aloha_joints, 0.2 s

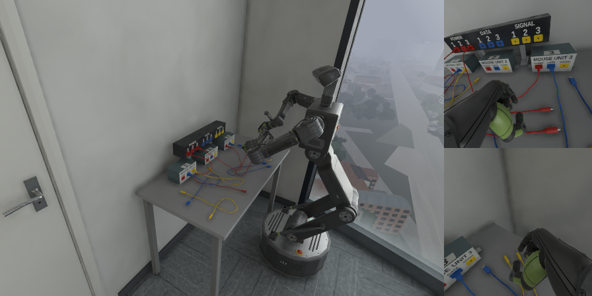R joints 92 39 -121 126 -151 96 2, 480 -192 897, 60 22 -77, 34 -94 0, 11, tips 17 29 106, 18 65 108, 7 44 74, -10 40 66, -22 39 60. L joints 53 29 -85 117 12 -89 122, 448 35 826, 20 -35 -91, -88 -47 -1, 11, tips 17 -29 107, 18 -66 108, 6 -44 74, -10 -40 66, -22 -39 59. Torso joints 409. Base. Camera -102 1433 1609, 43 -78 -46, -86 -51 5
[0.930, 0.513, -1.484, 2.048, 0.209, -1.551, 2.122, 0.11, 0.017, -0.029, 0.107, 0.018, -0.066, 0.108, 0.006, -0.044, 0.074, -0.010, -0.040, 0.066, -0.022, -0.039, 0.059, 1.604, 0.678, -2.110, 2.200, -2.632, 1.676, 0.035, 0.11, 0.017, 0.029, 0.106, 0.018, 0.065, 0.108, 0.007, 0.044, 0.074, -0.010, 0.040, 0.066, -0.022, 0.039, 0.060, 0.409, 0.000, 0.000, 0.000]

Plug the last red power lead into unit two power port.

[0.920, 0.460, -1.543, 2.036, 0.178, -1.479, 2.072, 0.11, 0.017, -0.029, 0.107, 0.018, -0.066, 0.108, 0.006, -0.044, 0.074, -0.010, -0.040, 0.065, -0.021, -0.039, 0.059, 1.603, 0.677, -2.111, 2.199, -2.633, 1.676, 0.036, 0.11, 0.017, 0.029, 0.106, 0.018, 0.065, 0.108, 0.007, 0.044, 0.075, -0.010, 0.041, 0.066, -0.021, 0.039, 0.059, 0.409, 0.000, 0.000, 0.000]
